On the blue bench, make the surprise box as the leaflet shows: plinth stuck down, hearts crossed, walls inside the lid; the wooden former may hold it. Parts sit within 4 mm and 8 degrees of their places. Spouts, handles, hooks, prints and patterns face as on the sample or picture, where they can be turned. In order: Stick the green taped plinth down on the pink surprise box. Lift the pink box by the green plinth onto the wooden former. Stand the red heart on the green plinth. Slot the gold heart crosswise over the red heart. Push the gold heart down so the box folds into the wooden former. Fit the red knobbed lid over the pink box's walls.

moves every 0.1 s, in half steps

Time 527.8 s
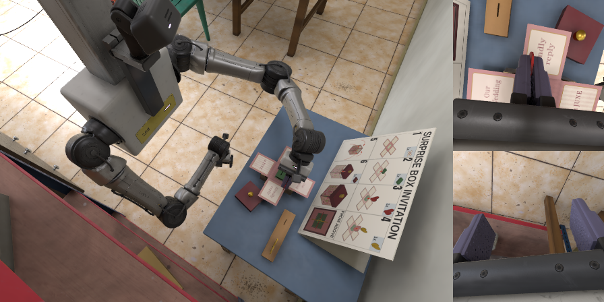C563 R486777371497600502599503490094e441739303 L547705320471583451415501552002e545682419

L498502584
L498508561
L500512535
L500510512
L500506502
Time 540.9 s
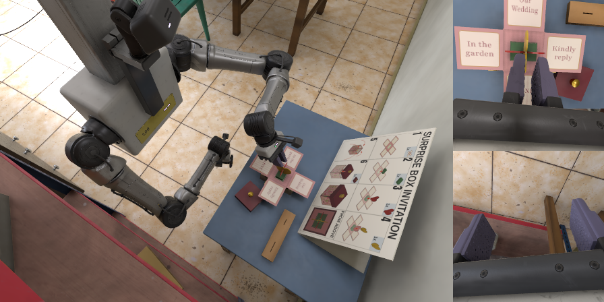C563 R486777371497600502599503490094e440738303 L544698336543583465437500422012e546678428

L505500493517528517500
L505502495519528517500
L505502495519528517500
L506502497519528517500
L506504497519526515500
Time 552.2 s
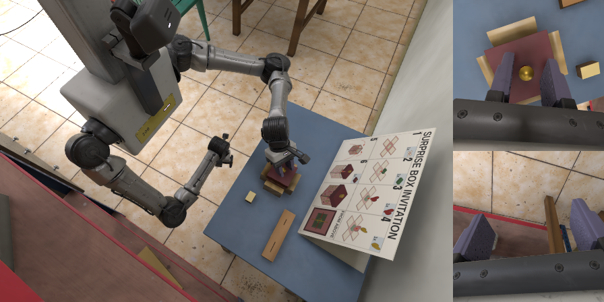C563 R486777371497600502599503490094e440738303 L548706332526587457414500448035e545683431

L476424538500500500540e509458527
L467416546500500502540e509450529
L466416548500500502540
L467424546502500500540
L475442535502500500540
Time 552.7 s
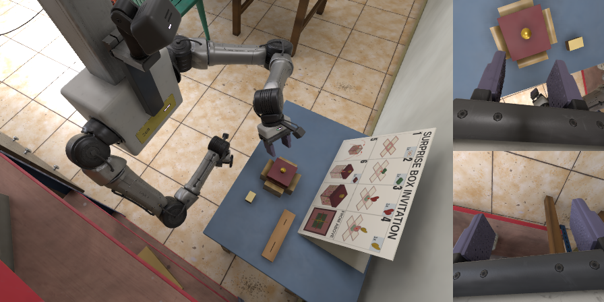C563 R486777371497600502599503490094e441739303 L540684344526587457414500448057e547672438

L483464521500500500537
L491484510
hold
hold
hold
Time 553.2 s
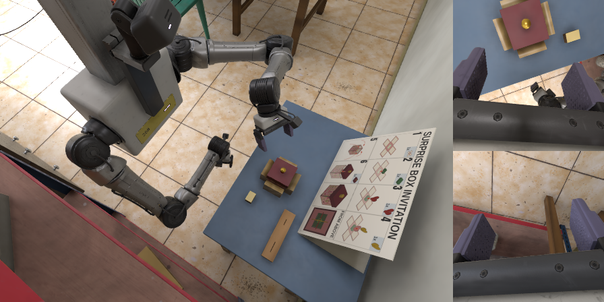C563 R486777371497600502599503490094e441739303 L538680347526587457414500448094e547669440

hold
hold
hold
hold
hold
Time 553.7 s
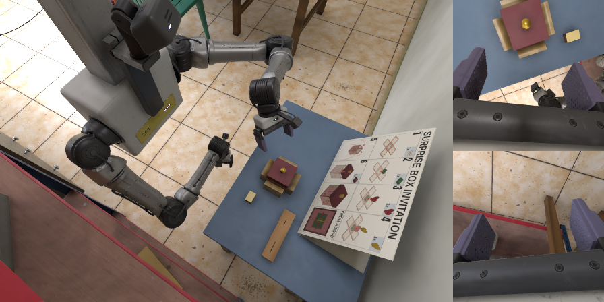C563 R486777371497600502599503490094e441739303 L538680347526587457414500448094e547669440

hold
hold
hold
hold
hold
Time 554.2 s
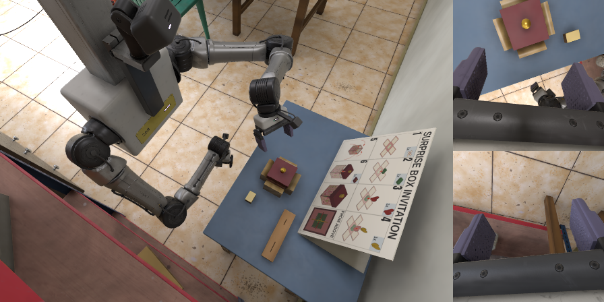C563 R486777371497600502599503490094e441739303 L538680347526587457414500448094e547669440

done
